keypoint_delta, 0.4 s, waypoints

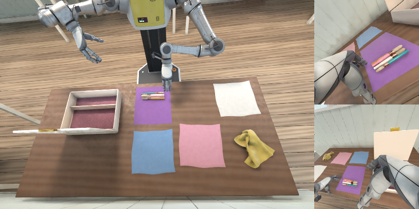R -366 605 646, 63 77 11, -8 21 -97, 104, tips 9 -10 133, 25 112 135, 6 113 135, -11 113 131. L -21 915 621, 0 100 0, -1 0 100, 104, tips 9 10 133, 25 -108 136, 7 -112 135, -11 -113 131. Base. Camera 999, -8 89 44, 100 9 0

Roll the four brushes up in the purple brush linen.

R538549508574280467598394525i500500500m500500500r500500500 L500500500500500495500500504t500500501i500496499m500500500r500500500 B500500500
